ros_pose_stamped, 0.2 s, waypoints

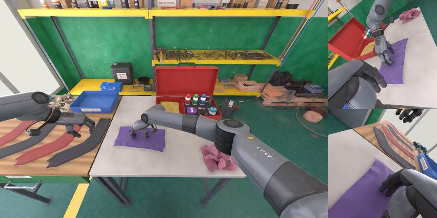R 579 143 839, 0 0 -100, 8 100 0, 62, tips 17 7 124, 27 86 125, 6 86 124, -13 41 67. L 497 385 978, 0 0 -100, -53 84 0, 36, tips 16 -21 123, 26 -73 124, 6 -73 125, -13 -40 67. Base. Head 0 42. Camera 134 0 1462, 74 0 -67, 0 -100 0
right_pose: {position: {x: 0.5786, y: 0.1426, z: 0.8389}, orientation: {x: 0.040, y: 0.999, z: 0.002, w: 0.000}}
right_gripper: {position: 0.0620}
right_thumb: {thumb_x: 0.0166, thumb_y: 0.0075, thumb_z: 0.1237}
right_index: {index_x: 0.0271, index_y: 0.0857, index_z: 0.1248}
right_middle: {middle_x: 0.0056, middle_y: 0.0862, middle_z: 0.1245}
right_ring: {ring_x: -0.0131, ring_y: 0.0407, ring_z: 0.0669}
left_pose: {position: {x: 0.4968, y: 0.3851, z: 0.9781}, orientation: {x: 0.278, y: -0.960, z: 0.001, w: 0.001}}
left_gripper: {position: 0.0358}
left_thumb: {thumb_x: 0.0164, thumb_y: -0.0206, thumb_z: 0.1234}
left_index: {index_x: 0.0259, index_y: -0.0729, index_z: 0.1242}
left_middle: {middle_x: 0.0056, middle_y: -0.0730, middle_z: 0.1246}
left_ring: {ring_x: -0.0131, ring_y: -0.0401, ring_z: 0.0668}
base: {forward: 0.0000, left: 0.0000, turn_left: 0.000}
head: {pan: 0.001, tilt: 0.734}

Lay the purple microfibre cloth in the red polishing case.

right_pose: {position: {x: 0.5792, y: 0.1424, z: 0.8362}, orientation: {x: 0.040, y: 0.999, z: 0.002, w: 0.001}}
right_gripper: {position: 0.0623}
right_thumb: {thumb_x: 0.0167, thumb_y: 0.0073, thumb_z: 0.1237}
right_index: {index_x: 0.0268, index_y: 0.0864, index_z: 0.1248}
right_middle: {middle_x: 0.0056, middle_y: 0.0864, middle_z: 0.1245}
right_ring: {ring_x: -0.0133, ring_y: 0.0406, ring_z: 0.0664}
left_gripper: {position: 0.0359}
left_thumb: {thumb_x: 0.0165, thumb_y: -0.0204, thumb_z: 0.1234}
left_index: {index_x: 0.0261, index_y: -0.0729, index_z: 0.1242}
left_middle: {middle_x: 0.0056, middle_y: -0.0730, middle_z: 0.1245}
left_ring: {ring_x: -0.0133, ring_y: -0.0400, ring_z: 0.0666}
base: {forward: -0.0001, left: 0.0000, turn_left: 0.000}
head: {pan: -0.001, tilt: 0.734}
